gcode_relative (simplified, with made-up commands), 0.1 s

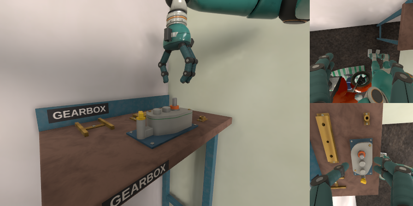R 460 -328 160, 0 0 -100, -99 -15 0, 58, tips 0 -39 146, 12 37 146, -12 37 146. L 366 328 345, 0 0 -100, 0 -100 0, 126, tips 0 75 145, 12 -74 147, -12 -74 147. Base. Head -34 10. Camera 170 -52 147, 81 -56 -17, -57 -82 0

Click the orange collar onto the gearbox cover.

T1 G91 G1 X0.5 Y-0.1 Z1.1 A0.0 B0.0 C0.0 S59.4
